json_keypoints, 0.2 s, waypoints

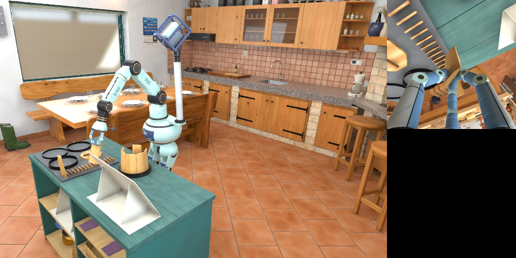R 603 133 191, 36 7 -93, 77 55 33, 6, tips 0 -14 146, 7 7 144, -7 7 144. Base. Camera 1349 1705 897, -69 -65 -34, -69 72 3
{"arm": {"points": [560.2, 124.8, 303.1, 592.8, 126.1, 186.9, 612.8, 140.4, 195.5], "thumb": [0.0, -14.3, 146.4], "index": [6.9, 6.6, 143.8], "middle": [-6.5, 6.5, 143.9]}, "base": [0.0, 0.0, 0.000]}

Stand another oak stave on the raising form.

{"arm": {"points": [512.0, 147.6, 306.8, 541.2, 149.9, 190.0, 553.2, 165.1, 195.0], "thumb": [0.0, 0.2, 139.4], "index": [-1.6, -1.4, 137.8], "middle": [1.9, -1.9, 137.9]}, "base": [-0.2, 0.0, 0.000]}
